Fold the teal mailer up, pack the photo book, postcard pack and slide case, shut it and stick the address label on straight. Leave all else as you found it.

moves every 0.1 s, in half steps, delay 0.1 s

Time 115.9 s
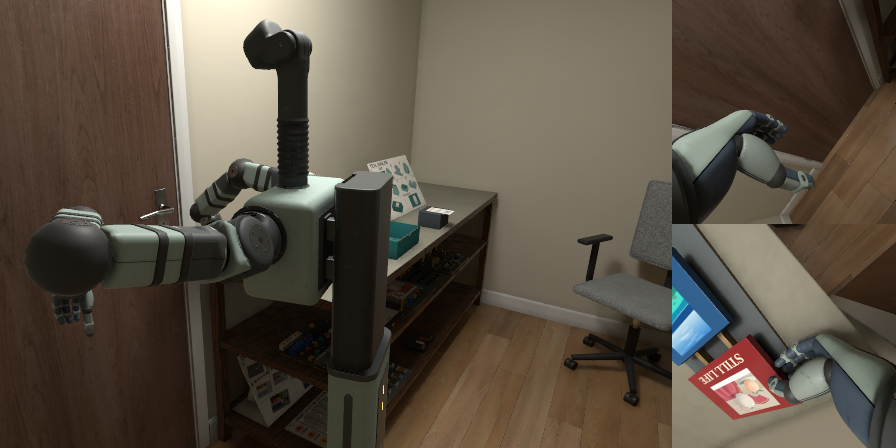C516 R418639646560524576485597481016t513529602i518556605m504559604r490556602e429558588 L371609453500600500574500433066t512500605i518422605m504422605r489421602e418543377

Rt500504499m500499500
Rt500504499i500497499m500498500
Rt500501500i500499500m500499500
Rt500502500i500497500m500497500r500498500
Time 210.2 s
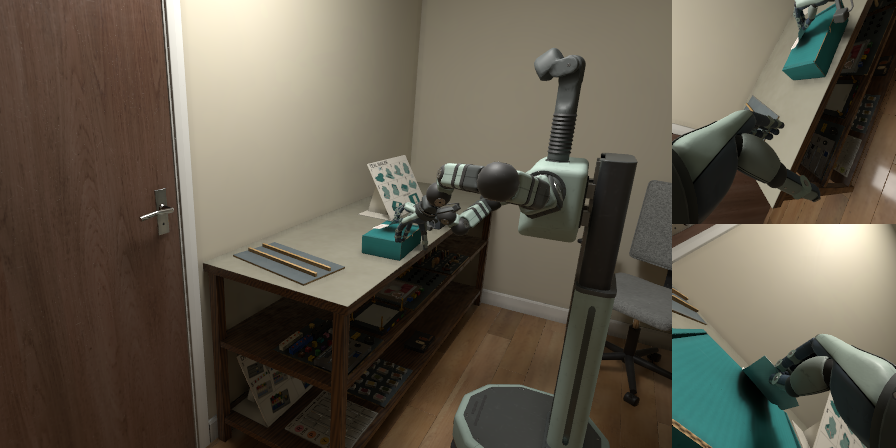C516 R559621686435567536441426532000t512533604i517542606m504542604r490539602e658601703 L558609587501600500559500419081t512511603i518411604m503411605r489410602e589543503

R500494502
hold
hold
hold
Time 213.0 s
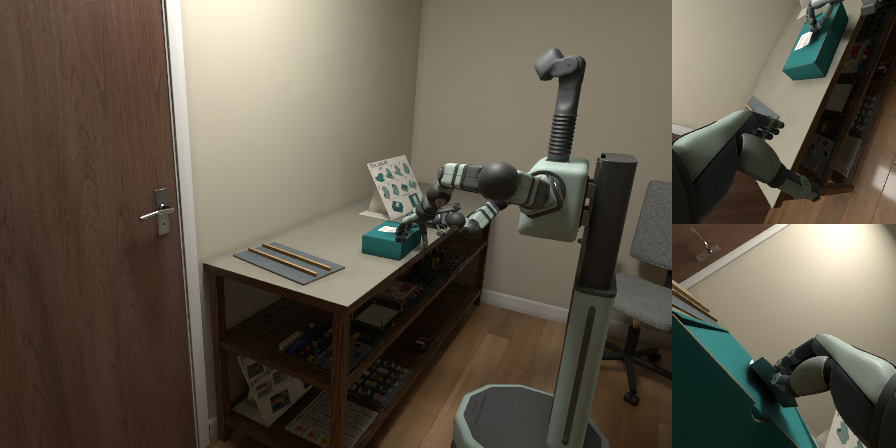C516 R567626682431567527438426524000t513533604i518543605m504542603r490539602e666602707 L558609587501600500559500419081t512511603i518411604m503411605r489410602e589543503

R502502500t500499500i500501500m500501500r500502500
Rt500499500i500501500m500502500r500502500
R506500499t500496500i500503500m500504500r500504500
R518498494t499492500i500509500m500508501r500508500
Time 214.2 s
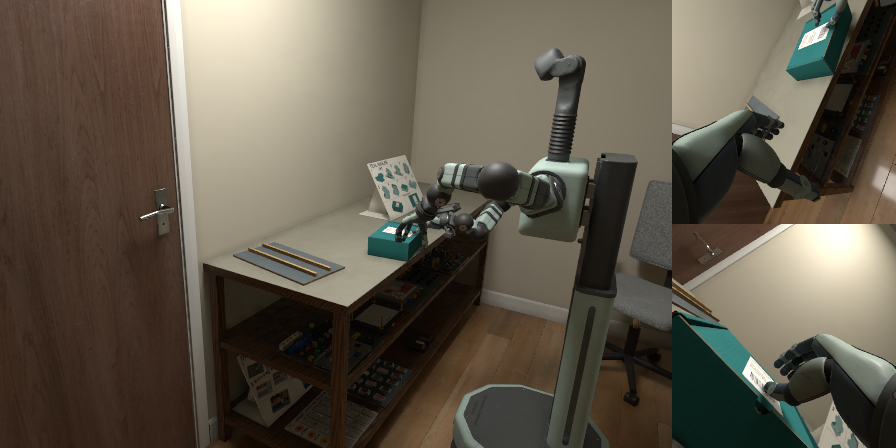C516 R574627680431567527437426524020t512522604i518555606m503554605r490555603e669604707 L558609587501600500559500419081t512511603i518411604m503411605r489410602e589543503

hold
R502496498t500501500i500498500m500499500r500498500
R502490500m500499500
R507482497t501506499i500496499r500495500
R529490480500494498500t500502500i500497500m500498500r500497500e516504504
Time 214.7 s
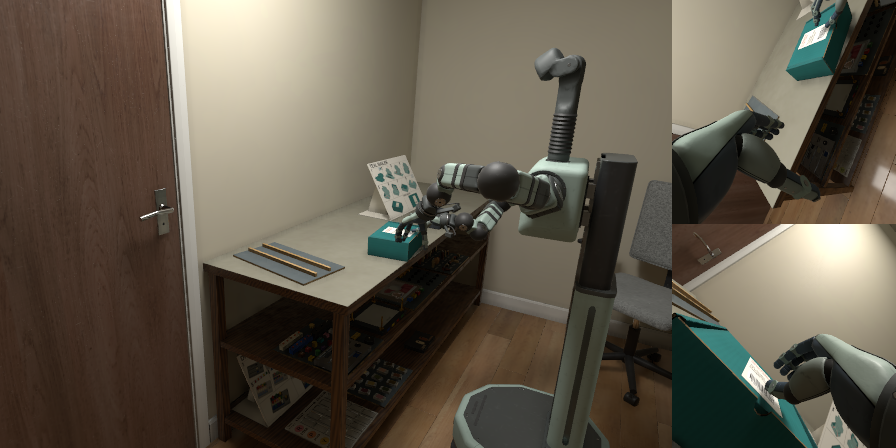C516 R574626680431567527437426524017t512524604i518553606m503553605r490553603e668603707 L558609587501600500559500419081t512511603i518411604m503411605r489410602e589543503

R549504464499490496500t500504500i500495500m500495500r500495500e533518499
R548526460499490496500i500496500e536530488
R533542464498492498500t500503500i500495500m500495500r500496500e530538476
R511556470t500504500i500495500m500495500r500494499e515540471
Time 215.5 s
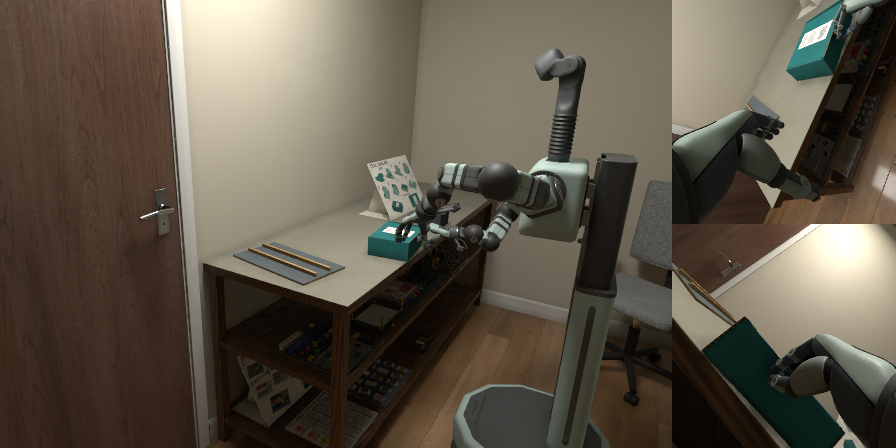C516 R581638669431569521434428520000t513532604i518543606m503544605r490543602e674613701 L558609587501600500559500419081t512511603i518411604m503411605r489410602e589543503

R463502520502508502500t500504500
R464498523502508502500t500504499i500498499m500499500
R465498521500508502500t501505498
R465498521499510504500t501504498
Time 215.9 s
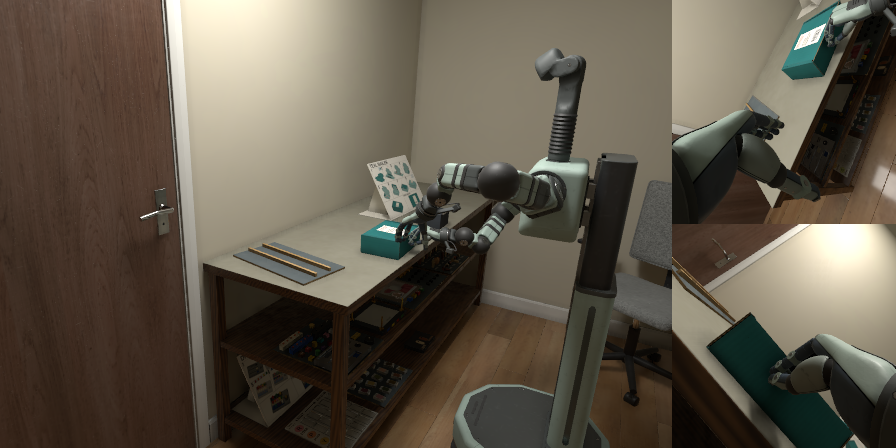C516 R572640672431568525436427523000t512533605i518541605m504541605r490542602e669613699 L558609587500600500559500419081t512511603i518411604m503411605r489410602e589543503

R471498518501508504500m500501500
R499488504t501505499m500501500e497506493
R526474492498504498500
R531452497494506488500
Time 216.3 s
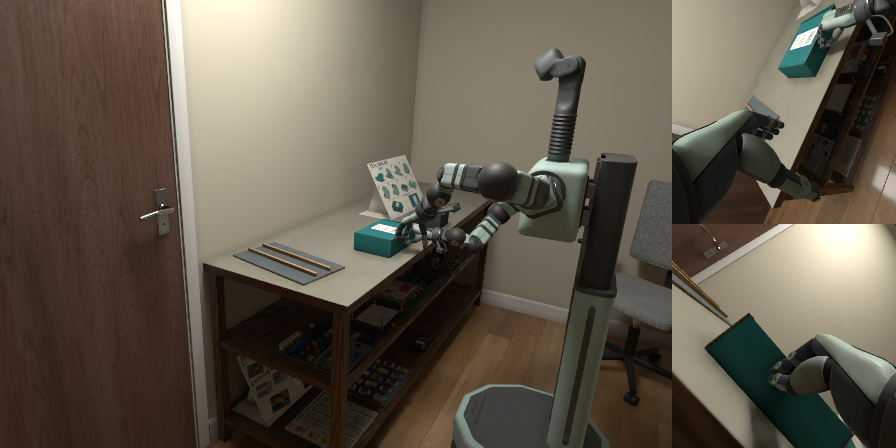C516 R567639675431566529439425525000t512533604i518540605m504541605r490542602e665614697 L558609587501600500559500419081t512511603i518411604m503411605r489410602e589543503

R518432510492508482500
R502430519489510477500t501504498
R489440522487510475500e478470516
R472460522487506477500e491480512
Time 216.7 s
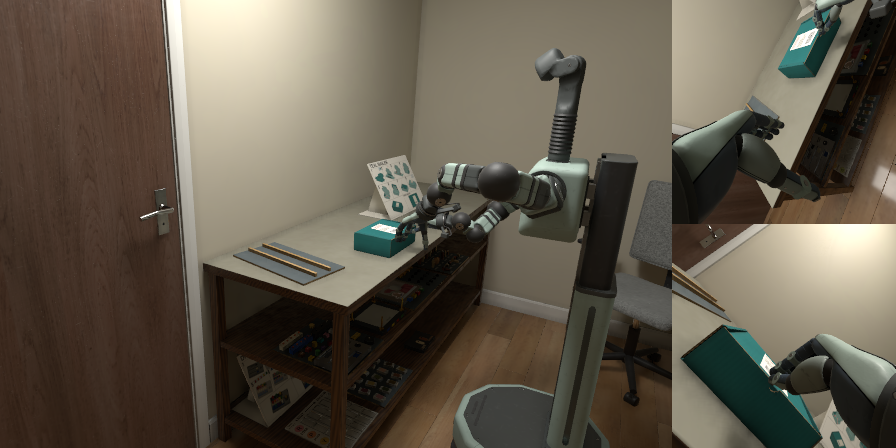C516 R571627677441576529432435533000t512533605i518540605m504541605r490542602e664610700 L558609587500600500559500419081t512511603i518411604m503411605r489410602e589543503

R463478527488506479500e509506498
R458490532487506477500
R455494535487506475500t500504499
R459500536487504477500e475546437
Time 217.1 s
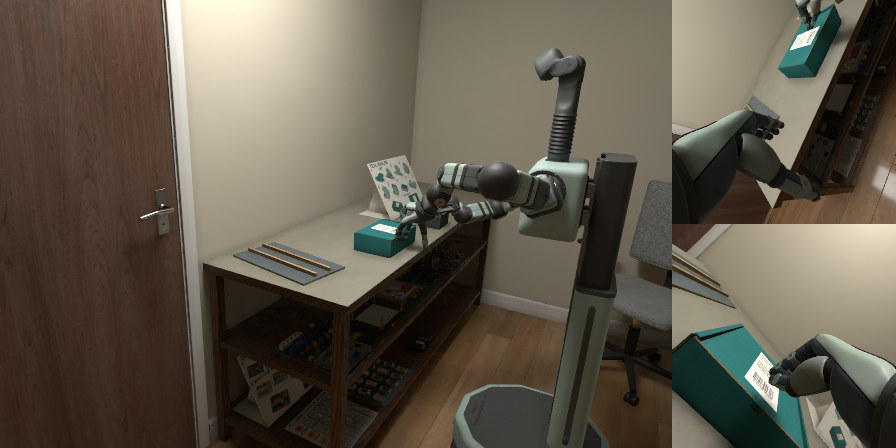C516 R563622682457587524424451542000t512533604i518540605m504541605r490542602e663610699 L558609587500600500559500419081t512511603i518411604m503411605r489410602e589543503

R475502521491502486500
hold
hold
Ri500501500
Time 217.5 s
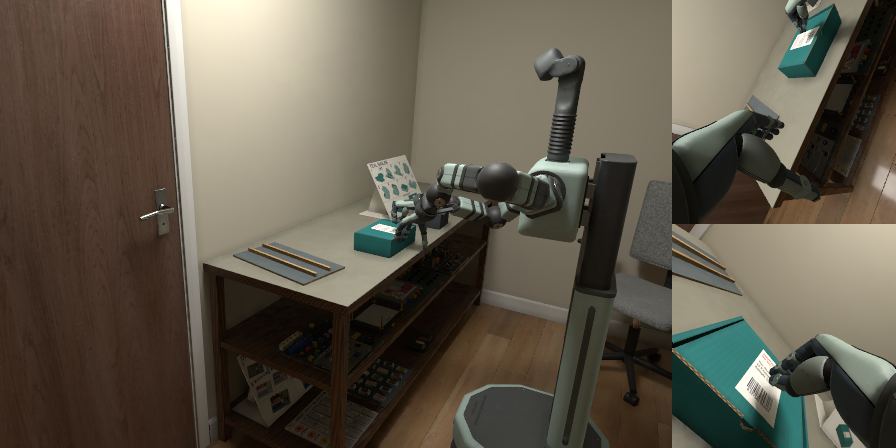C516 R558622686468593519420463546000t512533604i518540605m504541605r490542602e660616691 L558609587501600500559500419081t512511603i518411604m503411605r489410602e589543503

hold
hold
Re500492510
Re501480523
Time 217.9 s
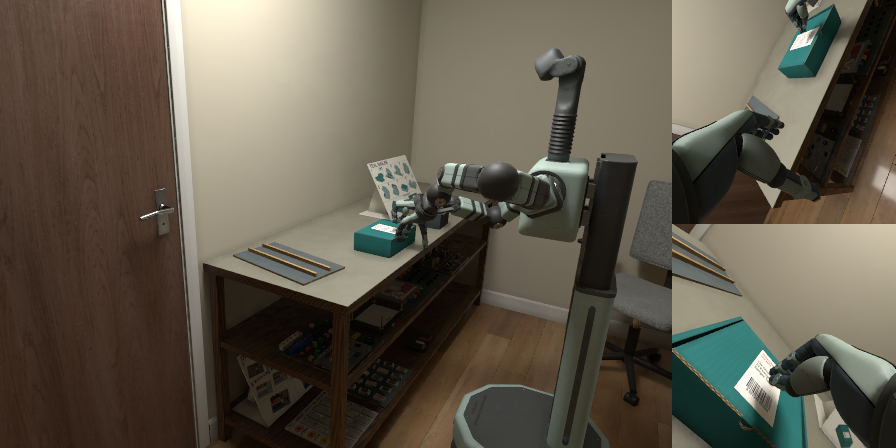C516 R558622686467593519420462546000t512533604i518540605m504541605r490542602e660616691 L558609587501600500559500419081t512511603i518411604m503411605r489410602e589543503

Re500474529
Re496474526
Re495474523
Re493472521
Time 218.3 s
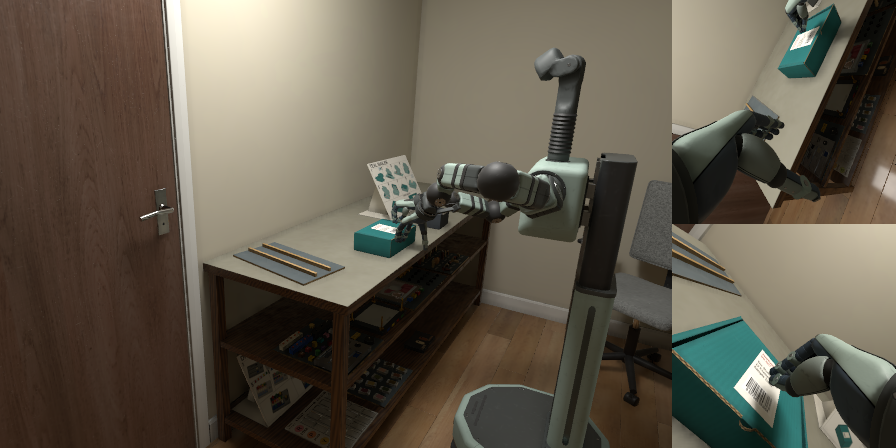C516 R558622686467592520420462546000t512533604i518540605m504541605r490542602e660611697 L558609587501600500559500419081t512511603i518411604m503411605r489410602e589543503

R502498498498500500500e489470520
Re487466522
Re487464522
Re485460519
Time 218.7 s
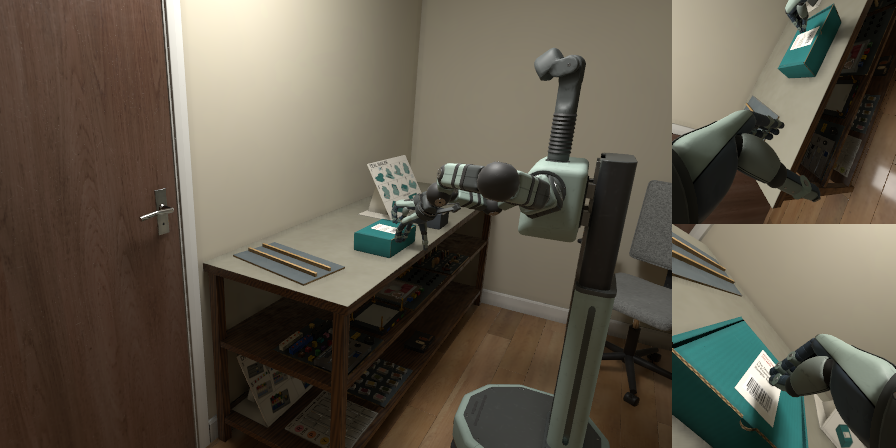C516 R558622686467592519420462546000t512533604i518540605m504541605r490542602e658604702 L558609587501600500559500419081t512511603i518411604m503411605r489410602e589543503

Re483456519
Re481452518
R502500500498500500500e481448518
Re480446516
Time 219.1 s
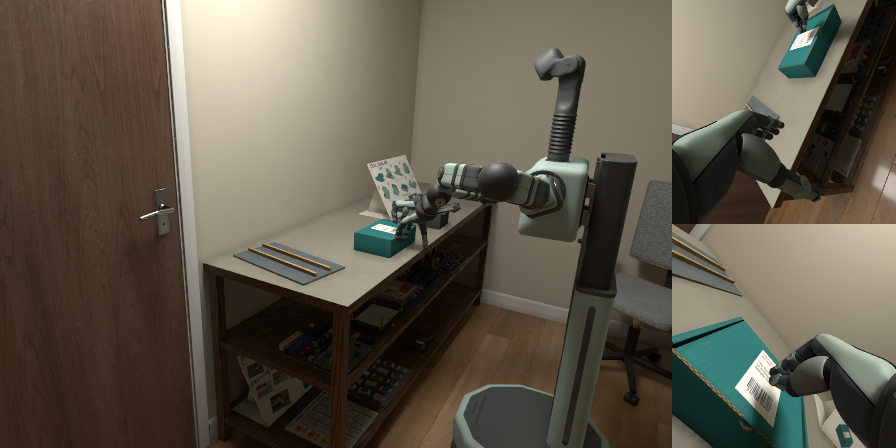C516 R558622686467592520420462546000t512533604i518540605m504541605r490542602e655595706 L558609587501600500559500419081t512511603i518411604m503411605r489410602e589543503

R502498498e479442512
Re479440510
Re480436508
Re479434503
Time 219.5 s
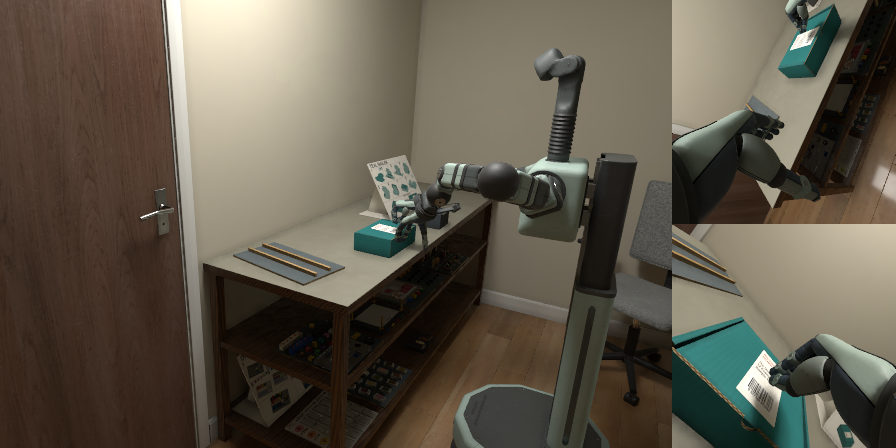C516 R558622686467592519420462546000t512533604i518540605m504541605r490542602e651583709 L558609587500600500559500419081t512511603i518411604m503411605r489410602e589543503

R502498498e478436499
Rt500503498e477434495
R502498498498500500500e476428490
R502498498e477430485
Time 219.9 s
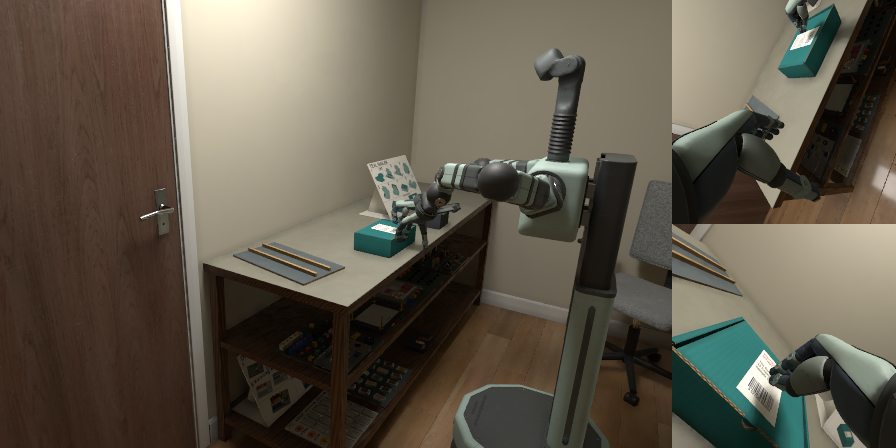C516 R558622686467592519420462546000t512533604i518540605m504541605r490542602e647569709 L558609587501600500559500419081t512511603i518411604m503411605r489410602e589543503

R500498500498500498500e476436480
R489504514492502488500e478454479
R473512527485504476500t501504499e478482479
R468518534480506469500
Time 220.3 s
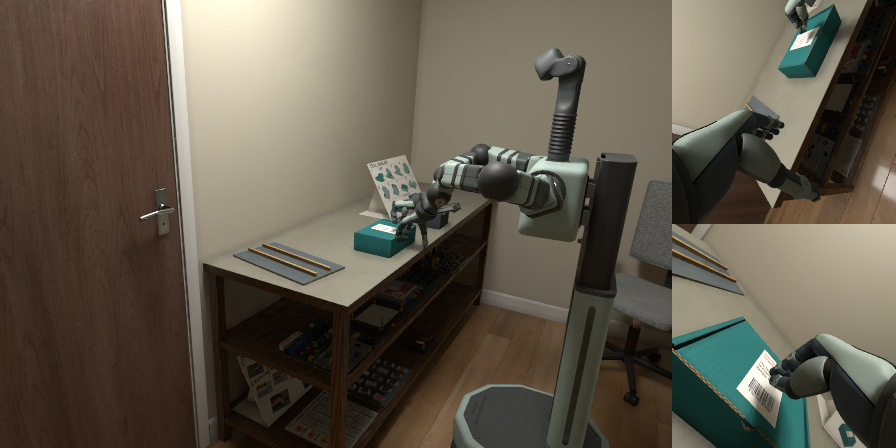C516 R557623688470594517419466547000t511532603i518540605m504541605r490542602e642556705 L558609587500600500559500419081t512511603i518411604m503411605r489410602e589543503

R468518534481506467500
R476526525482502471500
R485536513483500476500
R495526505489500485500
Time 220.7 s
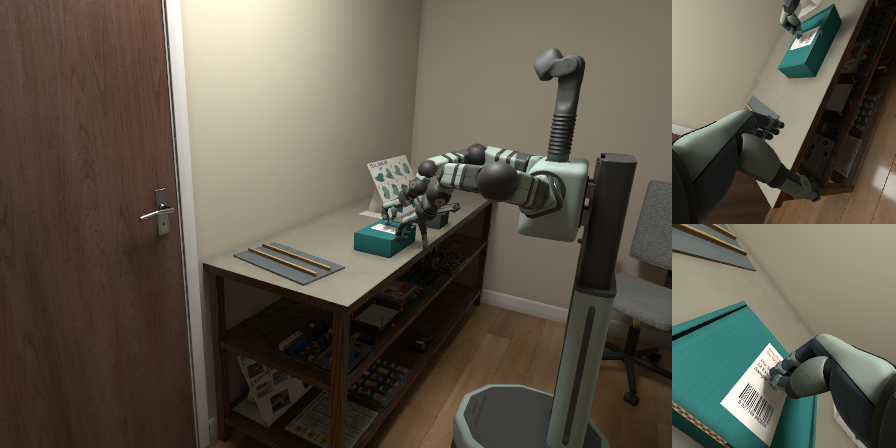C516 R550628694493600505416491553000t512533604i518540605m504541605r490542602e636556700 L558609587501600500559500419081t512511603i518411604m503411605r489410602e589543503

R502508502
R504502501t501505499m500499500
Rt501510497i500497498m500498499
Rt502511496i500496498
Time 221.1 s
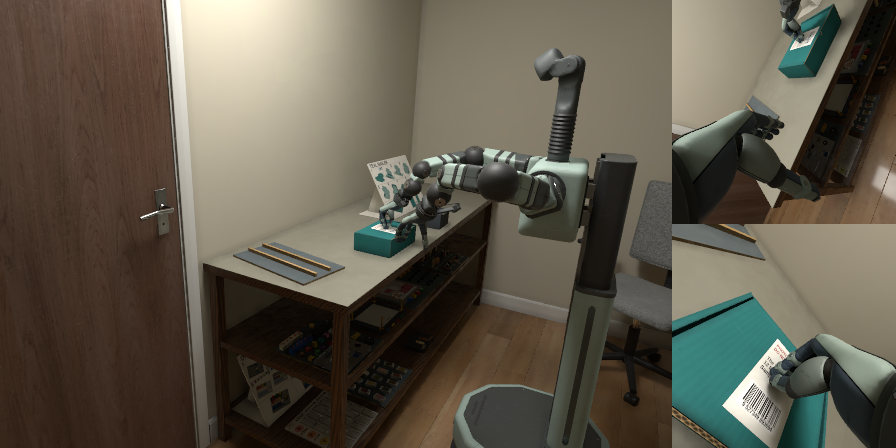C516 R550631694500600500416500554000t512533604i518540605m504541605r490542602e634558697 L558609587500600500559500419081t512511603i518411604m503411605r489410602e589543503

R504504501t502511496
hold
R502506502t502511497
Ri499496498
hold
R503508503
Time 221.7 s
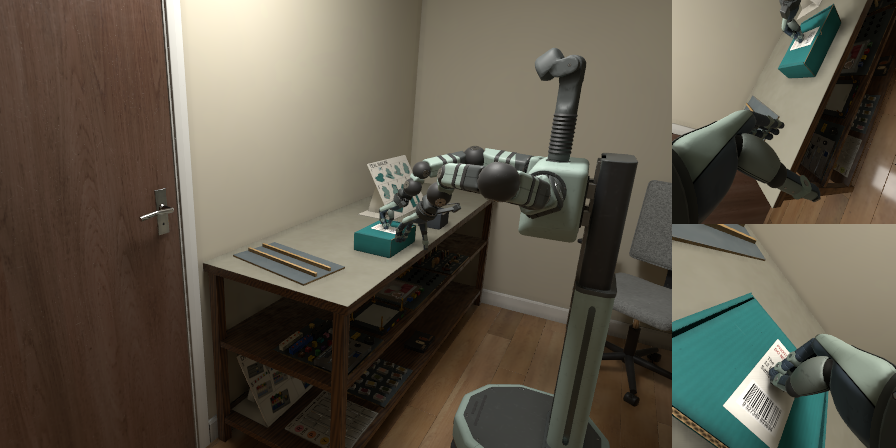C516 R550631694500600500416500554000t511534604i518538604m503540604r490542602e633558697 L558609587500600500559500419081t512511603i518411604m503411605r489410602e589543503

Rt503511496
hold
R501508504
R486508515
R469508530
R466508543t502511496i499497499
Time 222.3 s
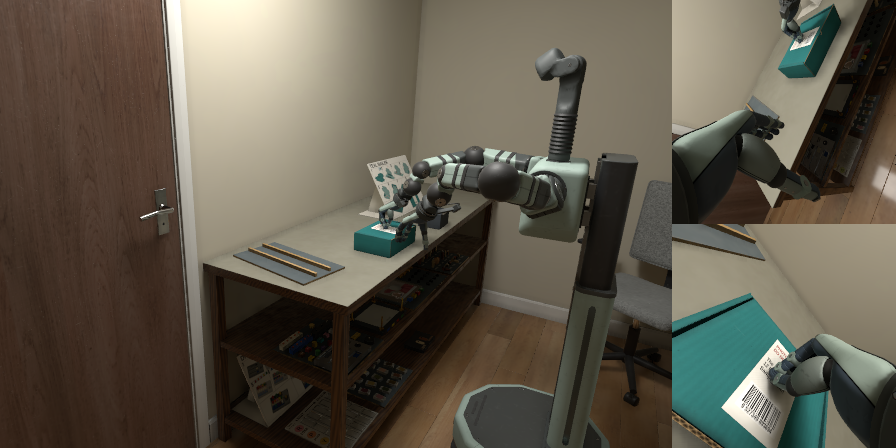C516 R548631695500600500415500553000t511534604i518538604m503541604r490542602e633558696 L558609587500600500559500419081t512511603i518411604m503411605r489410602e589543503

R475508548i499498499
R505510534t502510496
R532510513
R550508495502502498500
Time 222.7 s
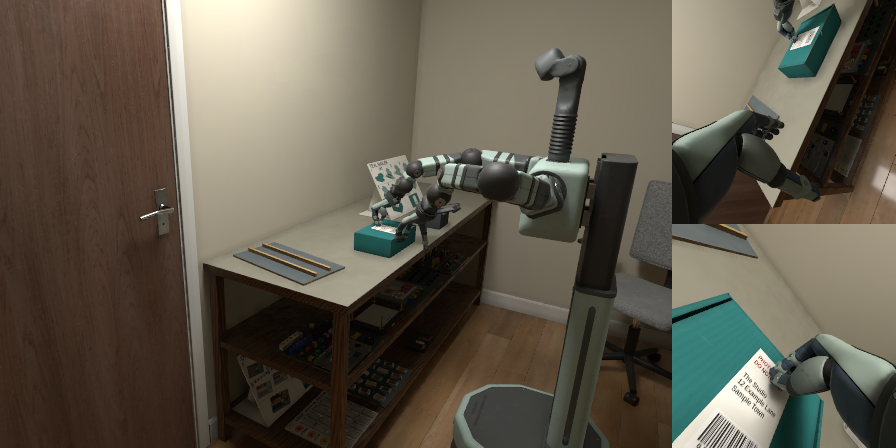C516 R543631702500600500415500553000t512536603i518540605m503541604r490542602e630559693 L558609587501600500559500419081t512511603i518411604m503411605r489410602e589543503

R556508478
R557508468
R555508465t503509497i499495498
R549508466
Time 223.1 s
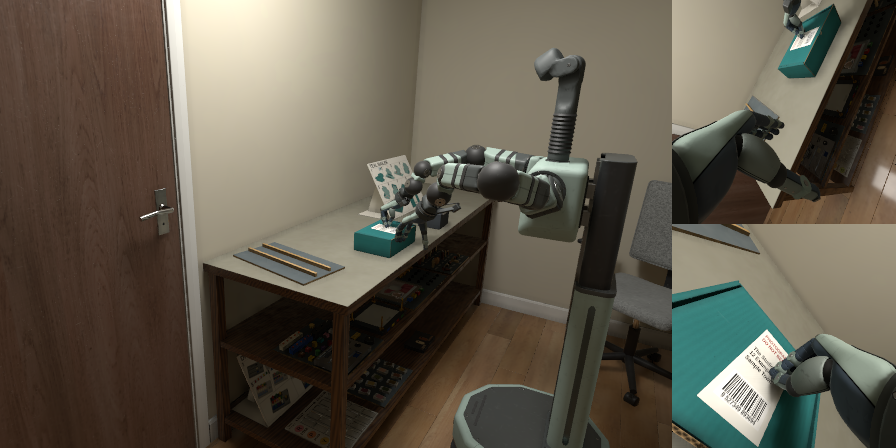C516 R552631700500600501416499554000t511536603i518540605m503541604r490542602e636557700 L558609587500600500559500419081t512511603i518411604m503411605r489410602e589543503

R541508464
R518508459
R492508455
R471508465
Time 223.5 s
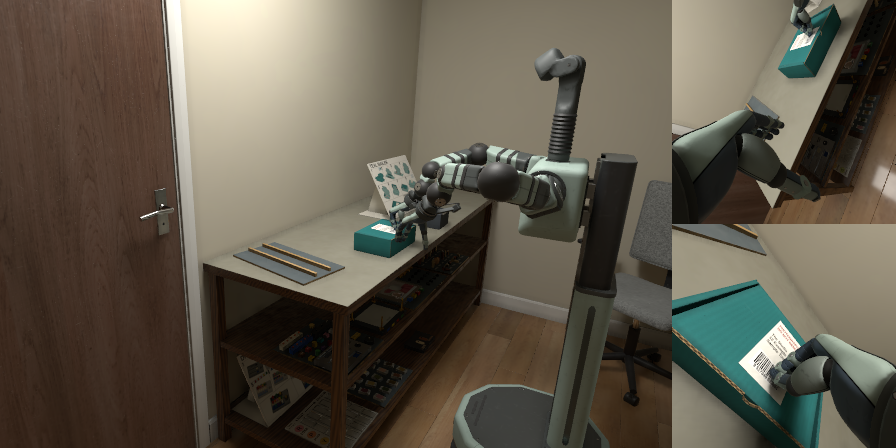C516 R560631691500600501416499554000t510536603i518539605m503541604r490542602e639555702 L558609587500600500559500419081t512511603i518411604m503411605r489410602e589543503

R461508481
R458508503
R454508520
R454510533
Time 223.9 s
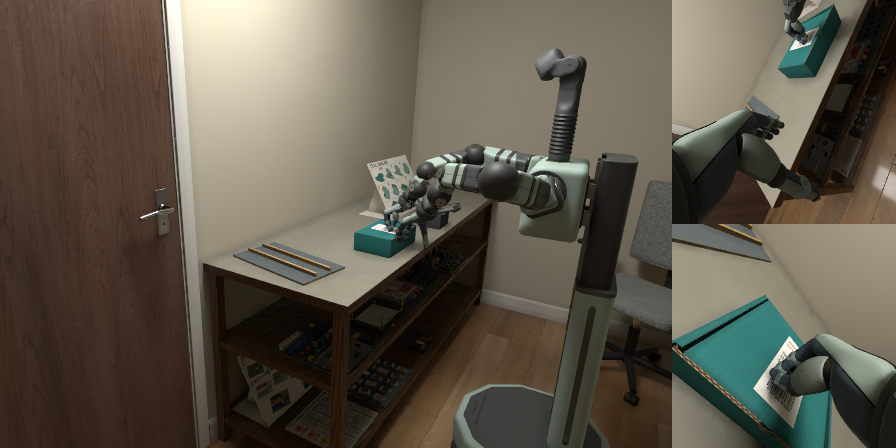C516 R552631687500600501416500554000t510536603i517539604m503541604r490542602e632556696 L558609587500600500559500419081t512511603i518411604m503411605r489410602e589543503

R453510536
R455510537
R459510538
R482510543
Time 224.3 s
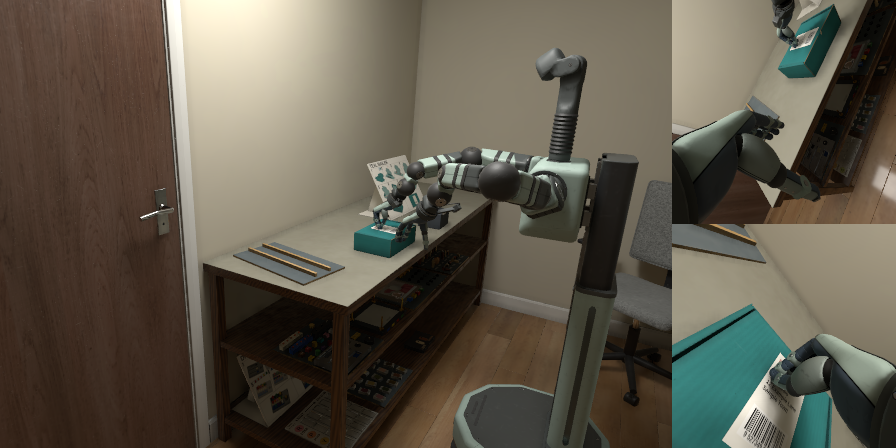C516 R542631693500600500416500554000t511535604i517539604m503541604r490542602e627558689 L558609587500600500559500419081t512511603i518411604m503411605r489410602e589543503

R510510545
R518510537
R514510520500500500500
hold
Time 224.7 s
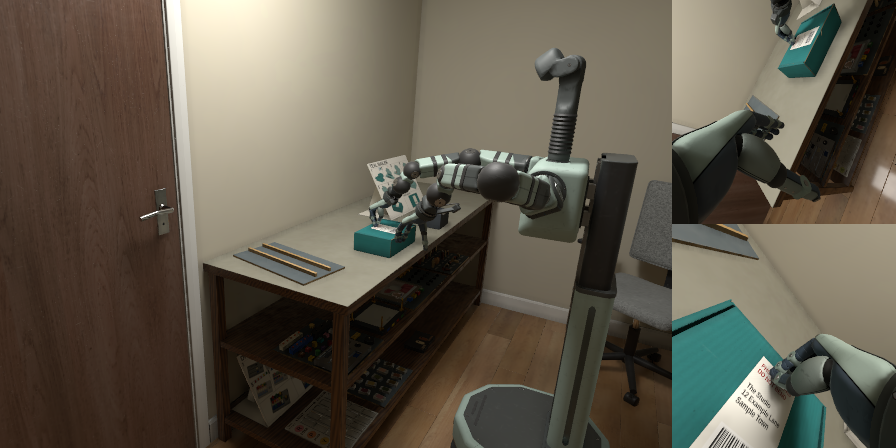C516 R540630701500600500416500554000t511536603i518540605m503541604r490542602e627559689 L558609587501600500559500419081t512511603i518411604m503411605r489410602e589543503

hold
R505472503
R510436502t503513495i499493497m500497499
R522418495t503509497i499497498m500499499r500502500
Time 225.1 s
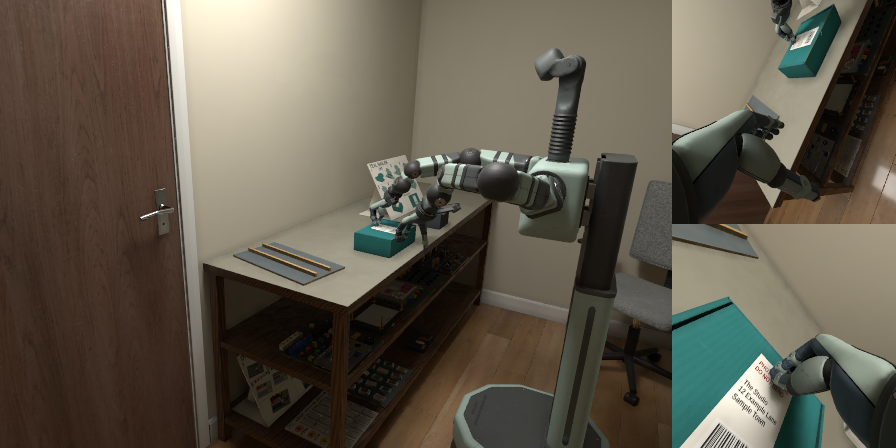C516 R541629701501600500416500554000t511536603i518540605m503541605r490542602e627558689 L558609587501600500559500419081t512511603i518411604m503411605r489410602e589543503

R542430485t502503500i500501500m500501500r500503500
R567452474500498500500t502494501i501510502m500507500r500507500
R587474468500496500500t503498501i501506501m500503500r500502500e561476559
R600486465t502495500i500510501m500505500r500504500
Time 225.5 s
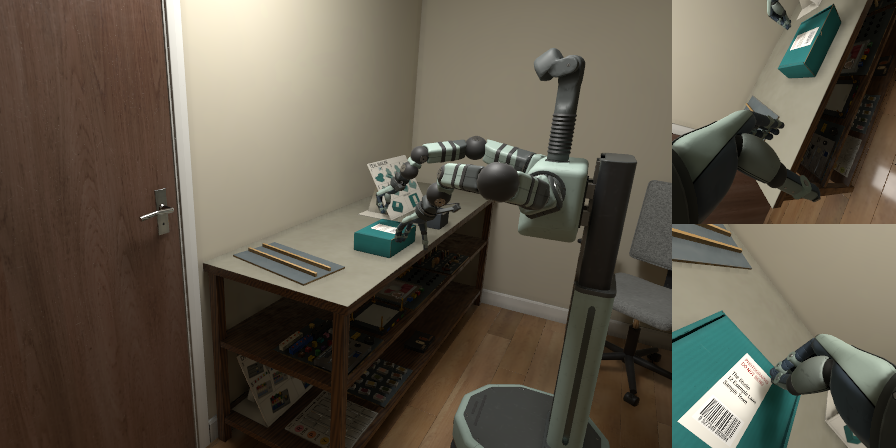C516 R549615699500600501415500553000t510535604i517541605m503543605r490545602e635547696 L558609587501600500559500419081t512511603i518411604m503411605r489410602e589543503

R604488464500498500500t501499501i500506501m500500501r499500500
R605490462500496500500t500496500i500505499m500504500r500503500
R605490460t500499500i500501499m500501500r500501500
R605490460498496498500t500496500i500503499m500504500r500504500e550474522
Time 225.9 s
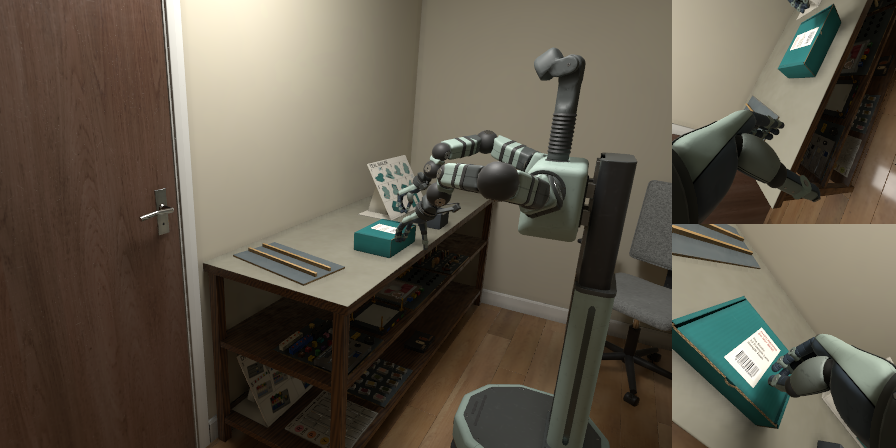C516 R570612691499600501414499551004t512531605i518548606m503547605r489548602e648543707 L558609587501600500559500419081t512511603i518411604m503411605r489410602e589543503

R603490460498496498500t501499500i500501500m500501500r500501500e545458508
R603490460t501496500i500504500m500504500r500504500e543444500
R598490465500498500500t500493500i500506500m500506500r500506500e538446494
R565494478t500490500i500509500m500510500r500510500e524466495
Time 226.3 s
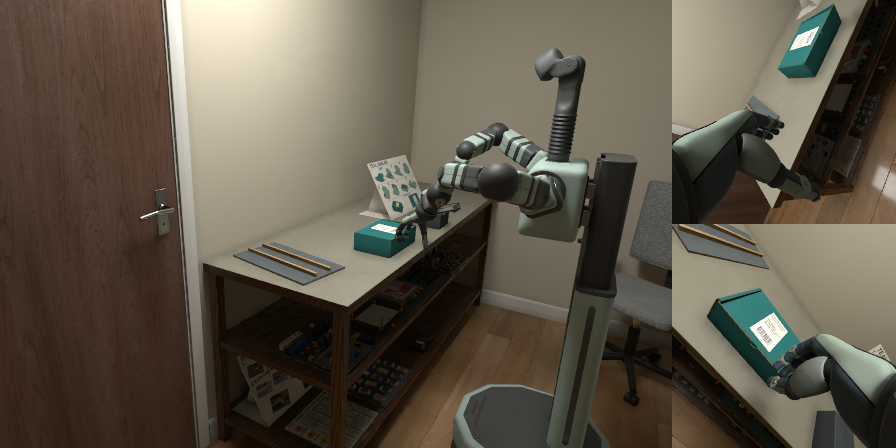C516 R591610683500600500413499549009t513529605i518550605m503550605r489550602e659534710 L558609587501600500559500419081t512511603i518411604m503411605r489410602e589543503

Rt500489500i500511500m500511500r500511500e507488495
R502502498498500498500t500488500i500512500m500512500r500512500
Rt500488500i500512500m500511500r500511500
Rt500488500i500512500m500511500r500511500
